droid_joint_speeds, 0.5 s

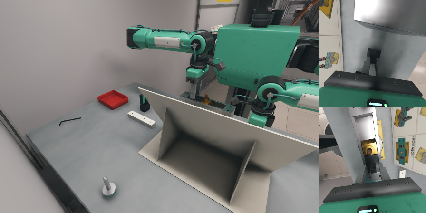R joints 101 39 -88 125 102 -93 -3, 433 -118 149, 0 0 -100, 100 0 0, 36. L joints 84 42 -89 127 84 -90 -5, 436 132 37, 0 0 -100, -100 0 0, 16. Torso joints 570. Base. Camera 992 120 474, -66 -51 -55, -60 80 -2

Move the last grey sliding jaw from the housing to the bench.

[-0.01, 0.00, 0.00, 0.00, -0.01, 0.00, 0.00, 1.00, 0.00, 0.00, 0.00, 0.00, 0.00, 0.00, 0.00, 1.00, 0.000, 0.000, 0.000, 0.000]
